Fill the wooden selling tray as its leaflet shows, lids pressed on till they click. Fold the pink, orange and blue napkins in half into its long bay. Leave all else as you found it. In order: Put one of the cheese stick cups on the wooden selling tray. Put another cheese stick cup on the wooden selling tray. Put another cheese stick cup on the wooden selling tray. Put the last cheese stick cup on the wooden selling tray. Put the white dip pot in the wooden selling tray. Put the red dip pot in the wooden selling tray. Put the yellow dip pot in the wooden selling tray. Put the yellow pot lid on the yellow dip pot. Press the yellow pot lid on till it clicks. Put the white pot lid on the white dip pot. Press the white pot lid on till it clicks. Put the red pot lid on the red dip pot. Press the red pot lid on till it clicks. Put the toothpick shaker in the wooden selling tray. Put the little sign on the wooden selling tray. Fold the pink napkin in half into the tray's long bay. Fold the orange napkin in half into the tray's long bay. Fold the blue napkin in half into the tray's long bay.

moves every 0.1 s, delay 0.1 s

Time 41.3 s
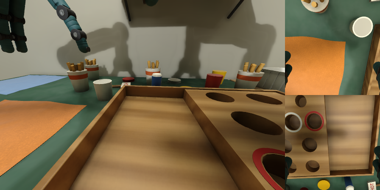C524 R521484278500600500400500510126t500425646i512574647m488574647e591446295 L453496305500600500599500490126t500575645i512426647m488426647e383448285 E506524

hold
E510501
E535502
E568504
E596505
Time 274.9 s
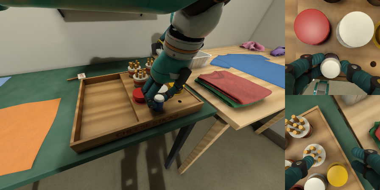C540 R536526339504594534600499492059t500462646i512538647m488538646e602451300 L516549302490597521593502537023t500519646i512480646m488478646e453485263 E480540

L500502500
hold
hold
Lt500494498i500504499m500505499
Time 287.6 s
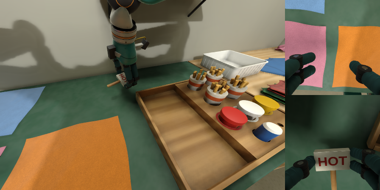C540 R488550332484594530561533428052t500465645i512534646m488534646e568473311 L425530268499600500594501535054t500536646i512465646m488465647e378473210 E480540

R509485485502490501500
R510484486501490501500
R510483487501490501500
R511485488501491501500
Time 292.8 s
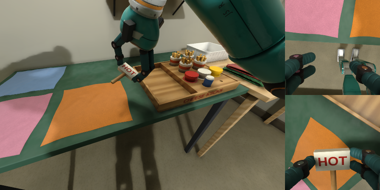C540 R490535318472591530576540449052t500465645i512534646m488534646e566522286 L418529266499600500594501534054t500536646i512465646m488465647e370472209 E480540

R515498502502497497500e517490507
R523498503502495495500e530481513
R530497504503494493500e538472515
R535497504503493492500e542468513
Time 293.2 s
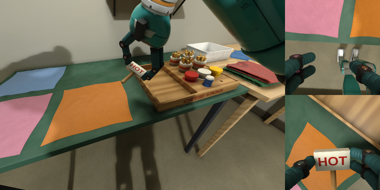C540 R499535320477592531582536455052t500465645i512534646m488534646e577516290 L418529266499600500594501534054t500536646i512465646m488465647e371472209 E480540

R536495505503492492500e542467509
R536496505502492492500e537474503
R535496505503492492500
R535497505503492492500
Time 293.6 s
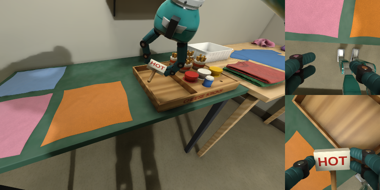C540 R513533321483593533589528466052t500465645i512534646m488534646e589506292 L418530266499600500594501534054t500536646i512465646m488465647e371472209 E480540

R534497505503492492500
R533496506503492492500
R532497505503492492500
R532497506503492492500
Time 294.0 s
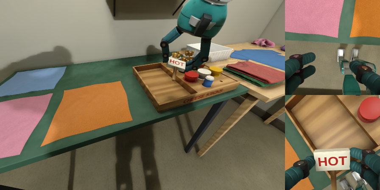C540 R529531324491593536596517480052t500465645i512534646m488534646e604497288 L418530266499600500594501534054t500536646i512465646m488465647e371472209 E480540

R531497506503492492500
R530497506504492492500
R529497506504493492500
R529498506504493492500
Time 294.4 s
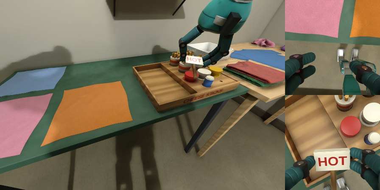C540 R543530326498592540600506492052t500465645i512534646m488534646e614490283 L418530266499600500594501534054t500536646i512465646m488465647e371472209 E480540

R529498506505492494500
R528498507507492497500e526487476
R529498507509493500500e529487469
R531499507510493501500
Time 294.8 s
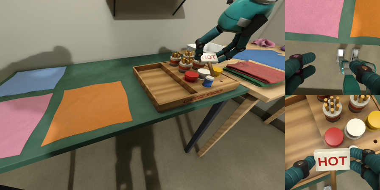C540 R554529329498588547600500503052t500465645i512534646m488534646e622485277 L418530266499600500594501534054t500536646i512465646m488465647e371472209 E480540

R532499507510493502500
R531498508511493502500
R529498507510493502500
R525499506509493502500e515473471
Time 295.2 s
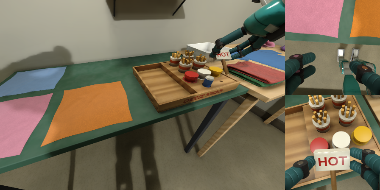C540 R567528332491580560599501514052t500465645i512534646m488534646e634472261 L418530266499600500594501534054t500536646i512465646m488465647e371472209 E480540

R523499506509493502500e512494468
R523500506510493502500
R524500506511494502500
R522498505511493503500
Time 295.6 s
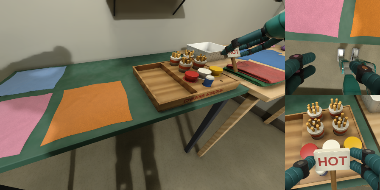C540 R576527335481570569597501525052t500465645i512534646m488534646e640467248 L418530266499600500594501534054t500536646i512465646m488465647e370472209 E480540

R519501503510493502500
R514501503511494502500
R509501503512496503500
R507502502512498504500
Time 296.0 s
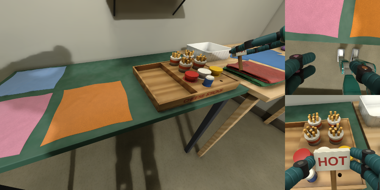C540 R584526337471556578594499535052t500465645i512534646m488534646e643476233 L418529266499600500594501534054t500536646i512465646m488465647e370472209 E480540

R505503501512500504500e496545474
R504504501512501504500e491552473
R503506501512501505500e486553474
R503508501512501505500e482548476
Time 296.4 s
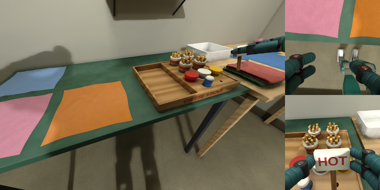C540 R586528337469542585594498535052t500465645i512534646m488534646e641491225 L418530266499600500594501534054t500536646i512465646m488465647e370472209 E480540

R502506502513501505500e480544479
R502508501513501505500e479538483
R502511501512501504500e478534487
R501508502512501504500e478531488
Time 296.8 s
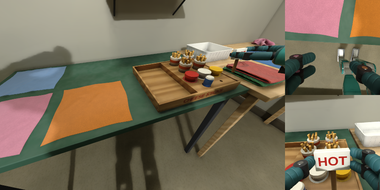C540 R587531338468523592594498533052t500465645i512534646m488534646e633510216 L418530266499600500594501534054t500536646i512465646m488465647e370472209 E480540

R500510502512501505500
R498511500510500505500
R496507500508499504500
R498505500506499503500
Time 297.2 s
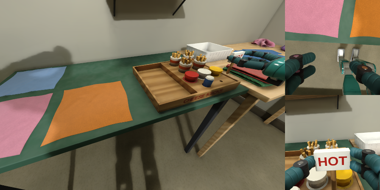C540 R587535338467506594594499533052t500465645i512534646m488534646e625521212 L418530266499600500594501534054t500536646i512465646m488465647e371472209 E480540

R500503501
hold
R500500500500501500500
hold
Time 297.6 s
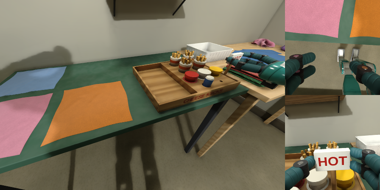C540 R586536339466502594594500534052t500465645i512534646m488534646e624523213 L418530266499600500594501534054t500536646i512465646m488465647e371472209 E480540

hold
R500501500e504496502
R500503500e504496503
R501506500e502498502
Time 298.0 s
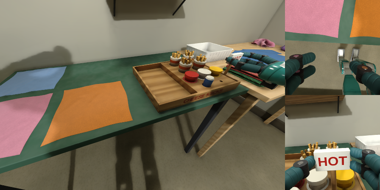C540 R586536339467501594594500533052t500465645i512534646m488534646e624523213 L418530266499600500594501534054t500536646i512465646m488465647e371472209 E480540

R501508500e500500502
R500509501501500499500
R500510501
R500510500
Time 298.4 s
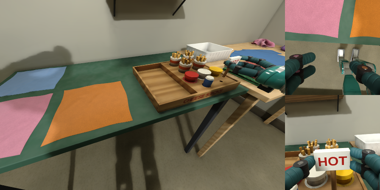C540 R586540339467501594594499533052t500465645i512534646m488534646e624523214 L418530266499600500594501534054t500536646i512465646m488465647e371472209 E480540

R501509500
R501507500
R500504500
R500502500
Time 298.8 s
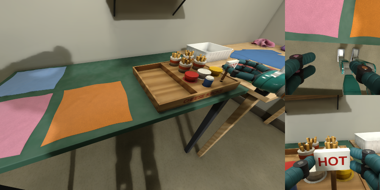C540 R587543339467501594594499533052t500465645i512534646m488534646e624523214 L418530266499600500594501534054t500536646i512465646m488465647e371472209 E480540

R500501500500500499500
hold
hold
R500501500
R500502500
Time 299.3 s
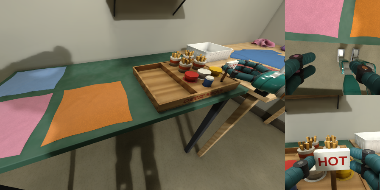C540 R587544339467501594594498533052t500465645i512534646m488534646e623523214 L418530266499600500594501534054t500536646i512465646m488465647e371472209 E480540

R500503500
R500504500
R500504500
R500504500
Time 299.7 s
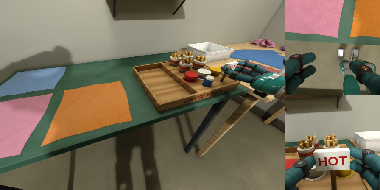C540 R587545339467501594594498533052t500465645i512534646m488534646e623523215 L418530266499600500594501534054t500536646i512465646m488465647e371472209 E480540

R500504500
R500503500
hold
hold
